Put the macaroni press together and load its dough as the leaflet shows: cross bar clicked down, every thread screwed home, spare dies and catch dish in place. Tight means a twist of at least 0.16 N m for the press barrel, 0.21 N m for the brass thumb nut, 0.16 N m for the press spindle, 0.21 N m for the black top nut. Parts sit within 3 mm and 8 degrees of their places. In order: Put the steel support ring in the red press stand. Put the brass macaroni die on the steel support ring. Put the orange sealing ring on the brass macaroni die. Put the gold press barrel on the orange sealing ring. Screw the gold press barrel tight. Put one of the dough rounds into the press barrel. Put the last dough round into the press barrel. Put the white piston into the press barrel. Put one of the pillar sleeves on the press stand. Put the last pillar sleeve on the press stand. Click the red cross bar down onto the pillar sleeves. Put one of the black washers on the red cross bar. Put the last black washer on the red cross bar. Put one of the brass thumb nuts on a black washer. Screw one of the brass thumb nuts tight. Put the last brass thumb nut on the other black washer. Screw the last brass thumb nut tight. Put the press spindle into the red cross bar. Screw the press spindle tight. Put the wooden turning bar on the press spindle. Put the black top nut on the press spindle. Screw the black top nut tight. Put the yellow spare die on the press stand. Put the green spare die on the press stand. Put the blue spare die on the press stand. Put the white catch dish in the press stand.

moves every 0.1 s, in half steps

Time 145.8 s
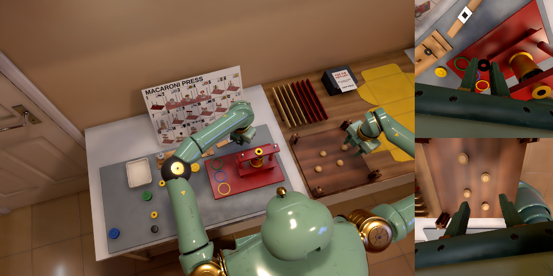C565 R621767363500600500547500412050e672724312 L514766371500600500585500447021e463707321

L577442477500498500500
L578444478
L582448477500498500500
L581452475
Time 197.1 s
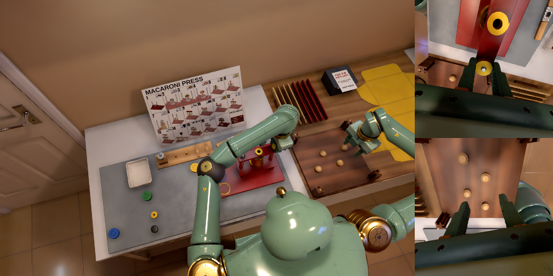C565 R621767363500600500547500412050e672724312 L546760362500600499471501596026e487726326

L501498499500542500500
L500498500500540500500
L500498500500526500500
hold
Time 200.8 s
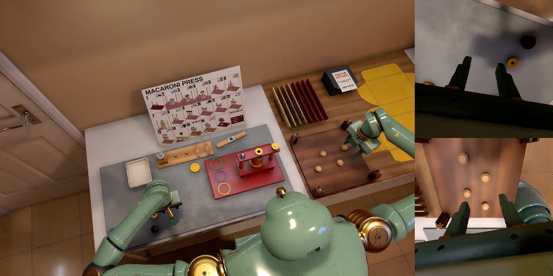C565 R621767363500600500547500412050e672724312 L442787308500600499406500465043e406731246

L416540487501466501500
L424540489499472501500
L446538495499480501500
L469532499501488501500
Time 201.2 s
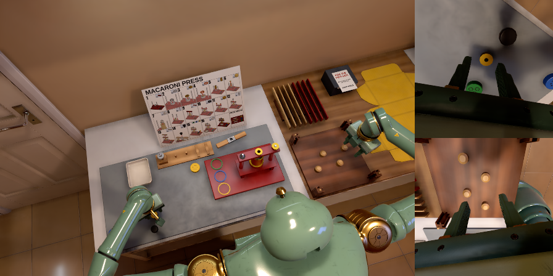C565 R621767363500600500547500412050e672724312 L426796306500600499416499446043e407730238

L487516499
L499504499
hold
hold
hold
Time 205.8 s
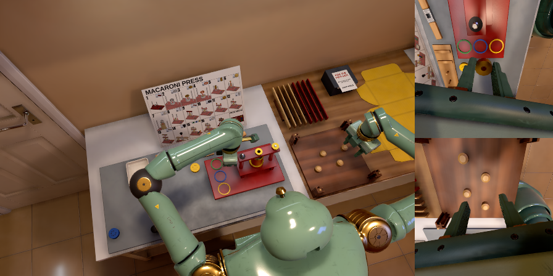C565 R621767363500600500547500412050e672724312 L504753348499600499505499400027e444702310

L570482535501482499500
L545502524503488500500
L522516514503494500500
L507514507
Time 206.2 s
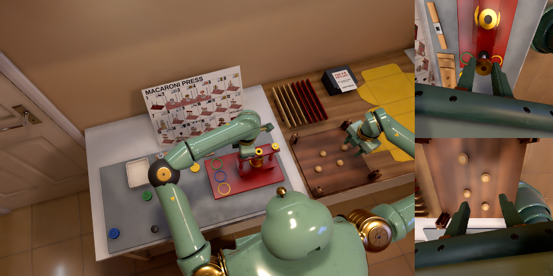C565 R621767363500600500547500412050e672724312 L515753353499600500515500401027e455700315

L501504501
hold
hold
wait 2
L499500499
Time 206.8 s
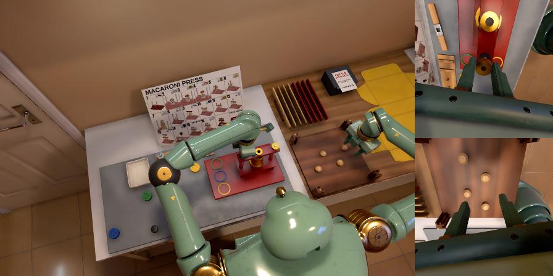C565 R621767363500600500547500412050e672724312 L515754354500600500515500401027e455700315

L497500497
hold
hold
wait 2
L501502499
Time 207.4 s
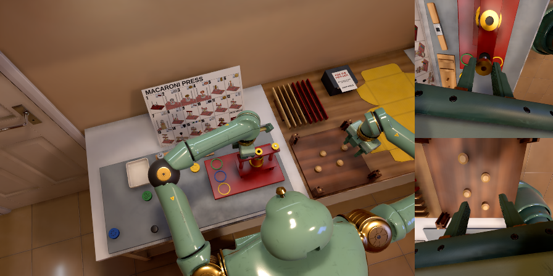C565 R621767363500600500547500412050e672724312 L515754353500600500515500401027e454701315

L503506497499500499500
L501508496
L500508497
L500510500
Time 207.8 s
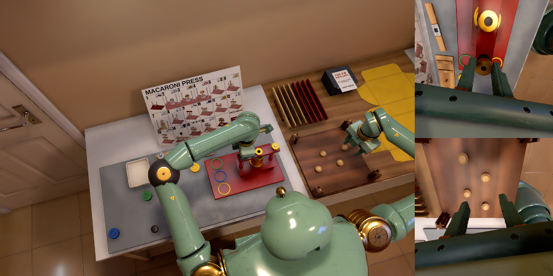C565 R621767363500600500547500412050e672724312 L515756353500600500515500401027e454702316

L500510500
L499510499
L499510499
L501510499
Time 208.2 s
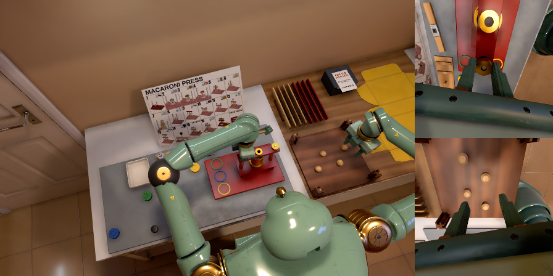C565 R621767363500600500547500412050e672724312 L515758353500600499515499401027e454703316

L501508499
L500500500
hold
hold
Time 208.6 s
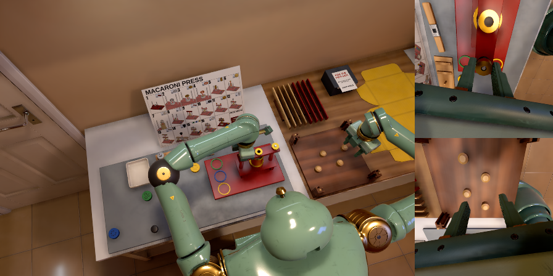C565 R621767363500600500547500412050e672724312 L515758353500600500515500401027e454703316

hold
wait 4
L501500499500508500500
L501502499500546500500
L500502497501588499500
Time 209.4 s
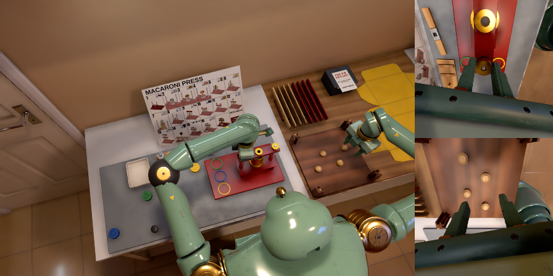C565 R621767363500600500547500412050e672724312 L515758353500600500500500400027e454705317

L500502497501606499500
L501502499500608500500
L501502499500608500500
L501502499499610499500
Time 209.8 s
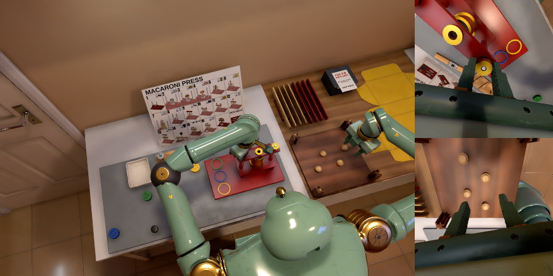C565 R621767363500600500547500412050e672724312 L515758353500600500427500432027e453714319

L501502499499610499500
L501502499501610499500e506552508
L501502499501610499500
L500502500500610497500e506530505
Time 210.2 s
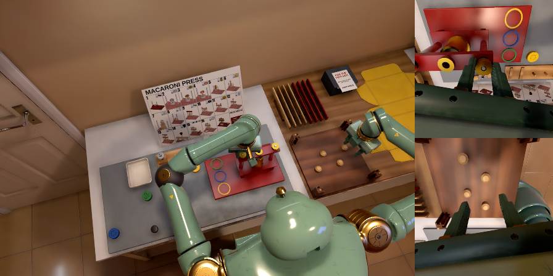C565 R621767363500600500547500412050e672724312 L515758353500600500400500508027e454724321

L500502500500610497500e501512501
L500502500500610497500e500506500
L500502500499610499500e500504500
L501502499499608499500e500504500
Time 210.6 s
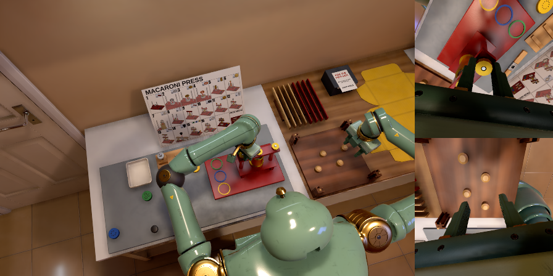C565 R621767363500600500547500412050e672724312 L514759353500600500440500580027e455725321

L501500499499608499500e501508501
L501500499499608499500
L501500499499608499500
L501500499500602497500
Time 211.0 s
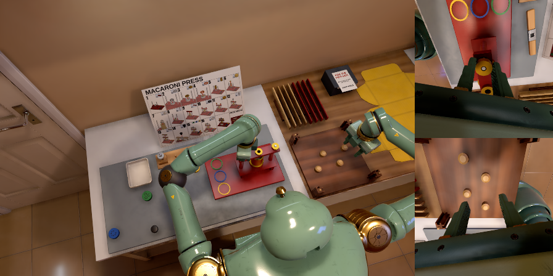C565 R621767363500600500547500412050e672724312 L514759353500600500519500598027e456730321

L501500499500562497500
L501500499499520499500
hold
hold
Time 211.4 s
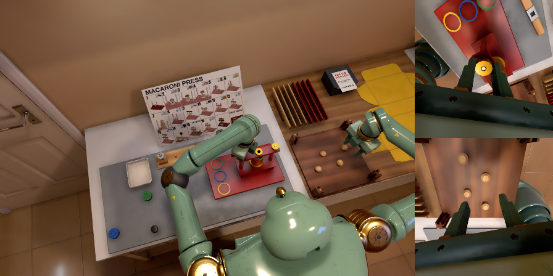C565 R621767363500600500547500412050e672724312 L514759354500600500545500589027e457732322

L503500497500494500510
L503500497500480500500
L501500499500446500500
L500498500500410500500
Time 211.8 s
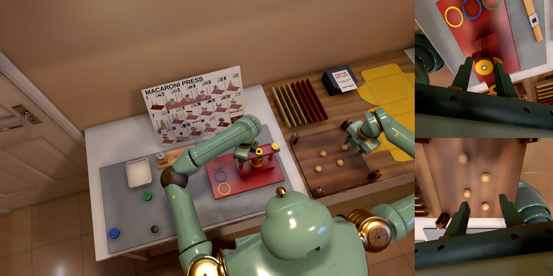C565 R621767363500600500547500412050e672724312 L515759353500600500526500597037e456730321

L499498499500396500500
L500498497500394500500
L501500499500394500500e494462495
L500500500500394500500
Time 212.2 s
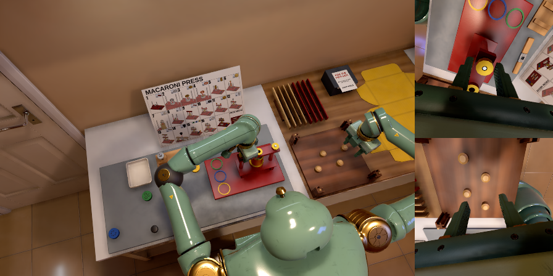C565 R621767363500600500547500412050e672724312 L515759353500600500447500585037e454721320

L499498499500394500500
L499498499500394500500
L500498497500394500500
L501498499501394501500
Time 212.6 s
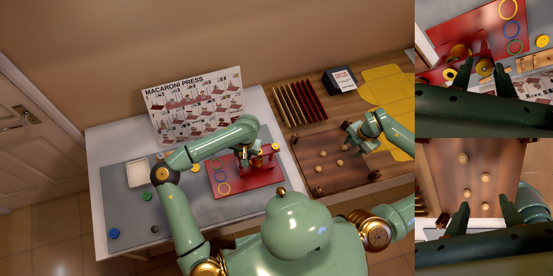C565 R621767363500600500547500412050e672724312 L515759353500600500402500519037e453711318

L500498500501394501500
L500498500500394500500
L499498499500394500500
L500500497500396500500
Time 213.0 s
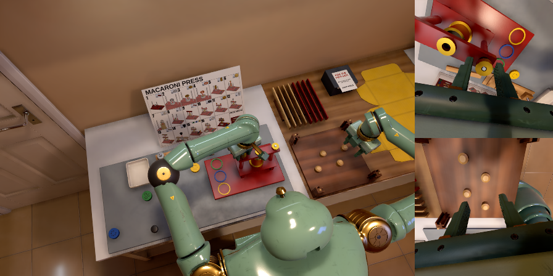C565 R621767363500600500547500412050e672724312 L515759353500600500419500441037e454701315

L500500497500396500500
L500498500500394500500
L500498500500394500500
L499498499500394500500
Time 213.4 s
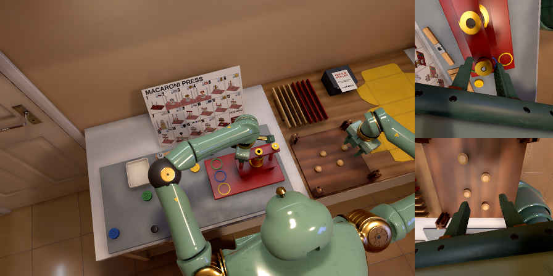C565 R621767363500600500547500412050e672724312 L515759353500600500488500401037e457692312

L499498499500394500500e526454483
L500498500500394500500
L500498500500394500500e518474489
L499498499500394500500e504492496
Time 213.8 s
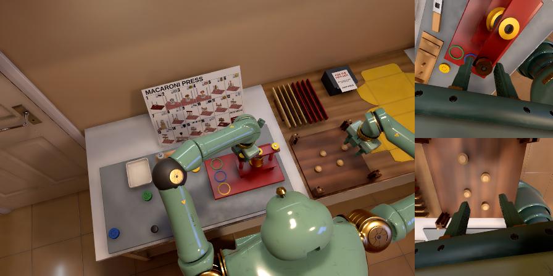C565 R621767363500600500547500412050e672724312 L515759353500600499564499423037e462684309

L499498499500394500500e497498497
L501498499500394500500e497502500
L501500499500394500500e499502501
L500500500500394500500e499502501
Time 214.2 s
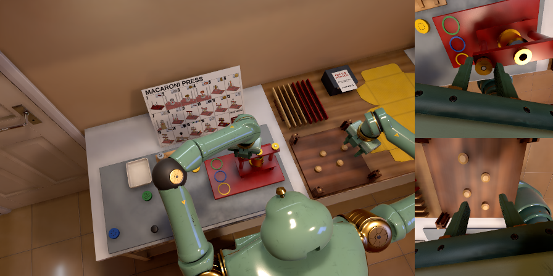C565 R621767363500600500547500412050e672724312 L515759353500600500600500495037e462684309

L499500499500394500500e499500499
L500500497500394500500e501498499
L501498499500394500500e501498499
L500498500500400500480e505492497
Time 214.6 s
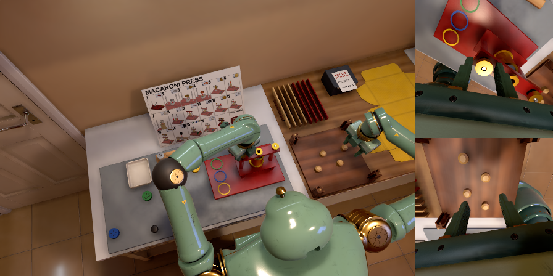C565 R621767363500600500547500412050e672724312 L515759353500600499572500570037e462684309

L499498499500434500500
L501498499503470500500
L501498499503496500500
L501498499500516500500
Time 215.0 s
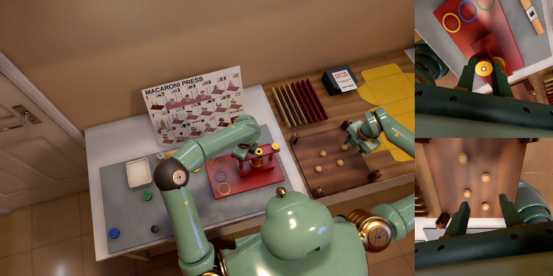C565 R621767363500600500547500412050e672724312 L515759353500600500547500588027e463682308

L501498499500554500500
L501498499500590500500
L500498497499606499500
L500498497499608499500
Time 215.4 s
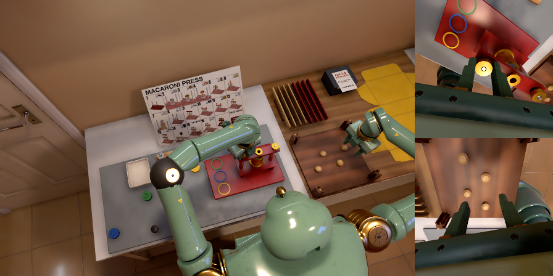C565 R621767363500600500547500412050e672724312 L515759353500600500588500547027e458689311

L500498497500608500500
L500498497500606500500
L500498497500606500500
L500498497500606500500
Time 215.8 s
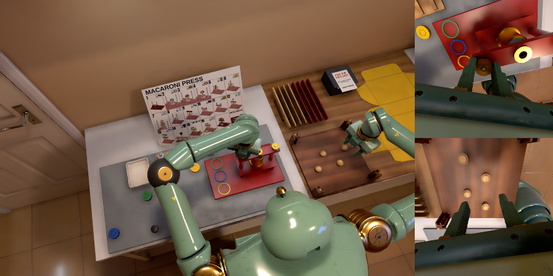C565 R621767363500600500547500412050e672724312 L515759353500600500594500467027e454699314

L500498497499606501500
L500498497500606500500
L500498497499606499500
L500498497500608500500
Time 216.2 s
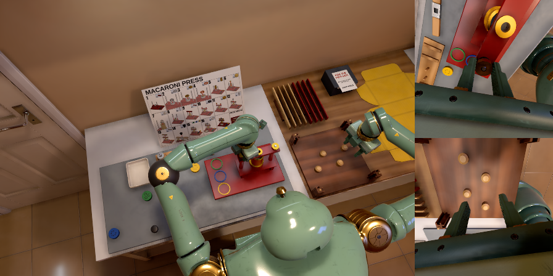C565 R621767363500600500547500412050e672724312 L515759353500600500540500408027e453708317

L500498497500608500500
L500498497500606500500e505548512
L500498497500606500500
L501498499499606499500
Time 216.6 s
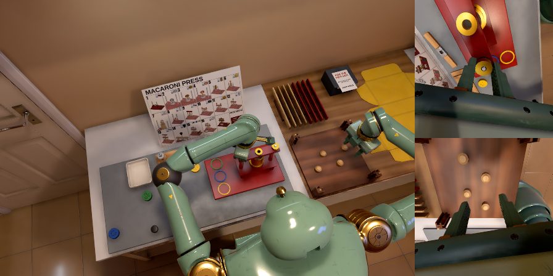C565 R621767363500600500547500412050e672724312 L515759353500600500460500408027e453718320

L501498499500606497500
L501498499500606497500
L501498499501606499500e503518503
L501498499501606499500e500504500
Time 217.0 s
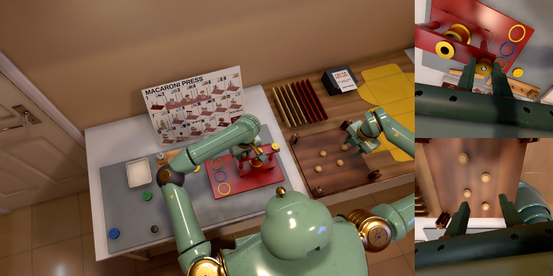C565 R621767363500600500547500412050e672724312 L515759353500600500406500467027e454725321

L501498499501606499500e500500500
L501498499501606499500e500506500
L501498499500606500500e501508501
L501498499499608499500e500504500
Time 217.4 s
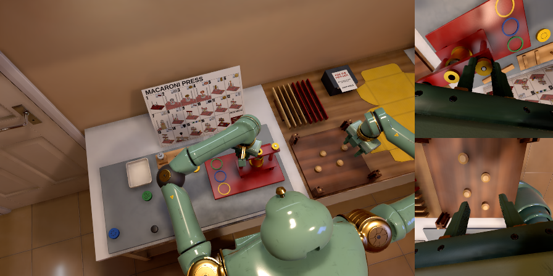C565 R621767363500600500547500412050e672724312 L514759353500600500412500547027e455726321

L501498499500608497500e499500499
L501498499500606497500e499500499
L501498499499606499500e501506501
L503498497500606500500
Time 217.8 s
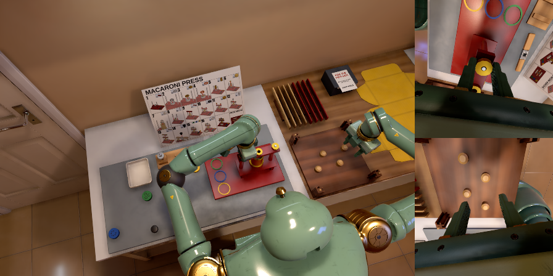C565 R621767363500600500547500412050e672724312 L514759353500600500475500597027e455727321

L503498497499606499500
L503498497499600499500
L503498497500562497500
hold
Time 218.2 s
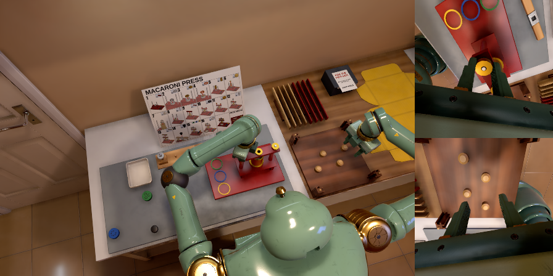C565 R621767363500600500547500412050e672724312 L514759353500600500538500592026e457732322

L503498497500502500500
hold
L503498497500498500510
L503498497500492500500
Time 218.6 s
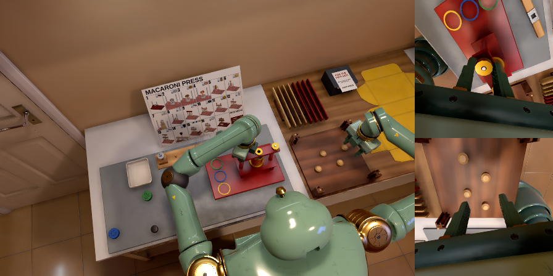C565 R621767363500600500547500412050e672724312 L515759353500600500541500591037e457733322

L500498500500480500500
L499498499500446500500
L499498499500410500500
L500498500500396500500
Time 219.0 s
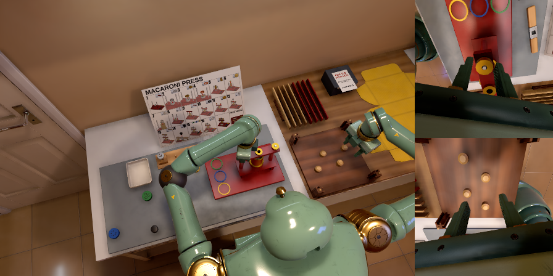C565 R621767363500600500547500412050e672724312 L515759353500600500502500600036e455728321

L501498499500394500500e490464494
L500498497500394500500
L499498499500394500500
L499498499500394500500
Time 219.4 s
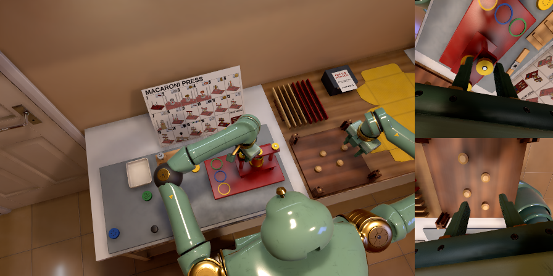C565 R621767363500600500547500412050e672724312 L515759353500600500428500570036e453719320

L500498500500394500500
L501498499501394501500
L500498497501394501500
L499498499500394500500
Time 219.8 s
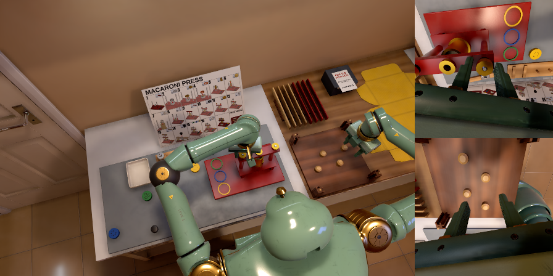C565 R621767363500600500547500412050e672724312 L515759353500600500400500495036e453709317

L500498500500394500500
L500500500500394500500
L501500499500394500500
L500498497500394500500
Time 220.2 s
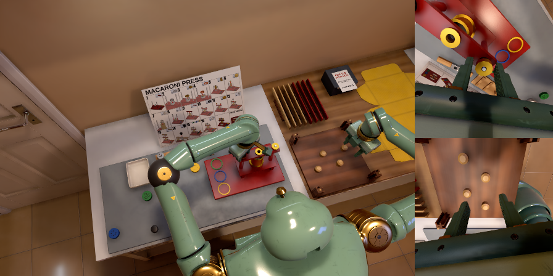C565 R621767363500600500547500412050e672724312 L515759353500600500436500423036e455699315

L499498499500394500500
L499498499500396500500
L500498500500394500500
L500498500501394501500e524454482
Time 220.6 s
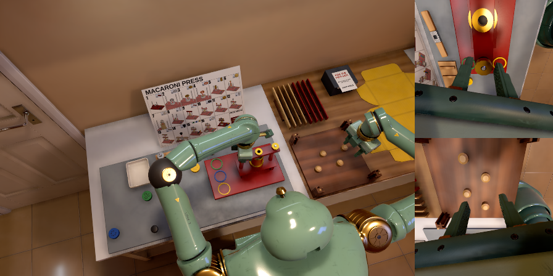C565 R621767363500600500547500412050e672724312 L515759353500600500513500401036e458690312

L499498499501394501500
L500498497500394500500e516470485
L500498500501396499500e504488493
L500498500501394499500e500500500
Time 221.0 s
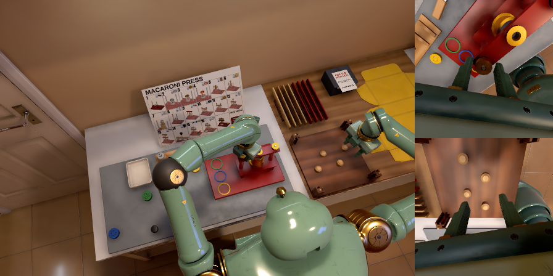C565 R621767363500600500547500412050e672724312 L515759353500600500581500441036e462684309

L499498499499394499500e496504502
L500500497499394499500e499502501
L501500499500394500500e499502501
L500500500500394500500e500504503
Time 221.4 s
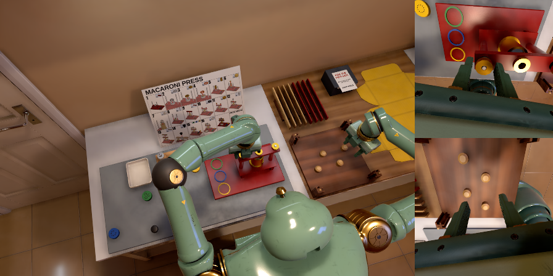C565 R621767363500600500547500412050e672724312 L515759353500600500598500520036e462684309

L500498500500394500500e499500499
L499498499500394500500e503498500
L500498497500400500481e507490495
L501498499501432499500
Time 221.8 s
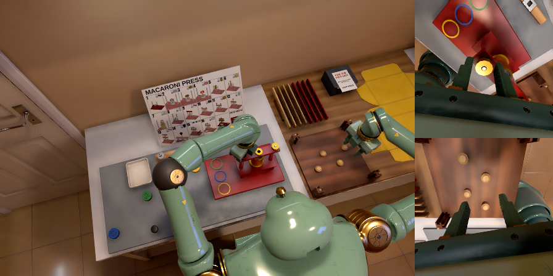C565 R621767363500600500547500412050e672724312 L515759353500600500554500584032e462683308

L500500500501470499500
L499500499500496500500
L499500499500518500500
L500500500500556500500
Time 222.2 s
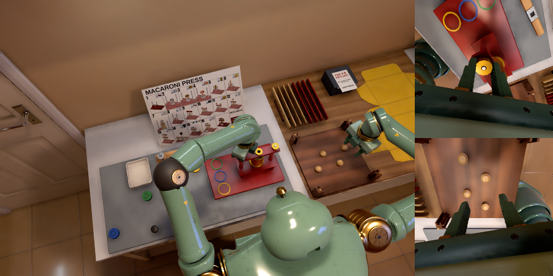C565 R621767363500600500547500412050e672724312 L515759353501600500548500588025e462683308

L500500500500590500490
L500500500500606500500
L500500500500608500500
L500500500500608500500
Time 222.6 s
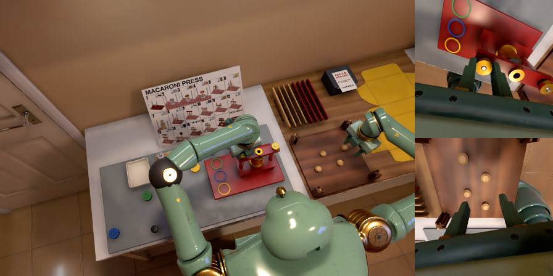C565 R621767363500600500547500412050e672724312 L515759353500600500595500531025e457692312

L501500499500608500500
L501500499500608500500
L501500499500608500500
L501500499500606500500
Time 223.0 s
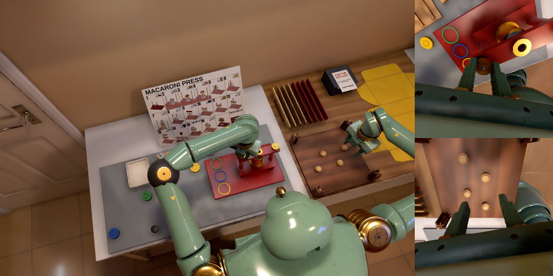C565 R621767363500600500547500412050e672724312 L515759353500600500587500451025e454701315

L501500499500606500500
L501500499500608500500
L501500499500608500500
L501500499500608500500
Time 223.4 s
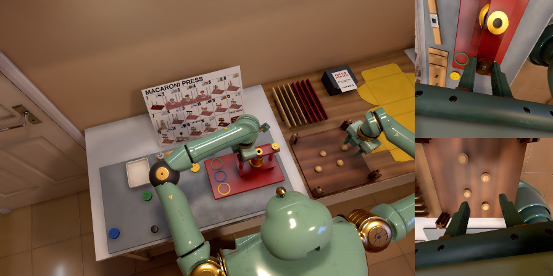C565 R621767363500600500547500412050e672724312 L515759353500600500522500403025e453711318

L501500499500608500500
L501498499499608499500e506548511
L501498499499608499500
L501498499500608500500
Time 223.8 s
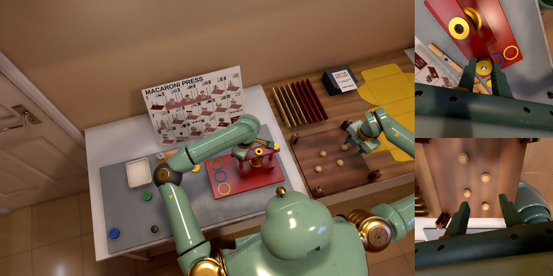C565 R621767363500600500547500412050e672724312 L515759353500600500443500418025e454721320

L501498499501608499500
L501498499500608497500e503520503
L501498499499606499500e501504501
L501498499500606500500e500502500
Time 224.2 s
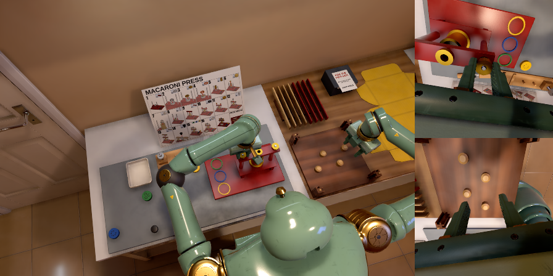C565 R621767363500600500547500412050e672724312 L515759353500600500401500487025e455726321

L501498499501608499500e500502500
L501500499500608497500e499500499
L501500499499608499500e500500500
L501500499499608499500e500502500
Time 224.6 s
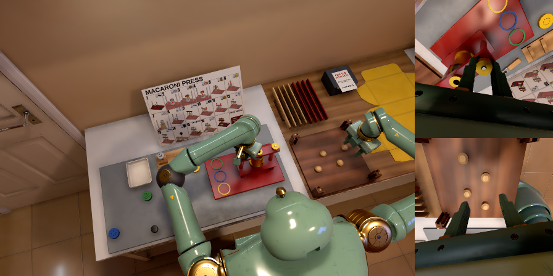C565 R621767363500600500547500412050e672724312 L514759353500600500423500564025e455726321

L501500499499608499500e500502500
L501498499499608499500
L503498497499608499500
L503498497499608499500
